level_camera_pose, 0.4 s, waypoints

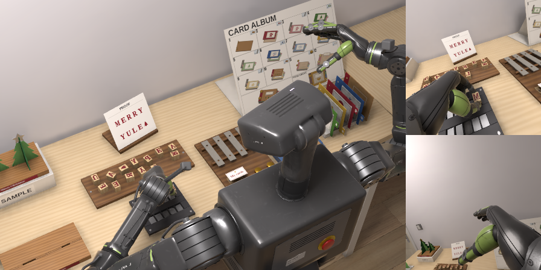R 308 1102 1285, -91 39 -9, -26 -40 88, 96, tips 15 -12 123, 21 106 124, 4 106 125, -13 107 122, -28 104 102. L -69 1517 1143, 37 91 21, 51 0 -86, 11, tips 15 -29 124, 15 -64 126, 7 -45 63, -10 -42 56, -22 -41 51. Base. Camera 2373, 1 75 67, 100 -2 0
R577775571409539491474460588096t500500500i500500500m500500500r500500500l500500500 L483879536537591521551500414011t500500500i500500500m500500500r500500500l500500500 B500500500

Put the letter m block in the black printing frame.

R577775571409540491474460588096 L483881536537591521550499414000t501488497i502511497
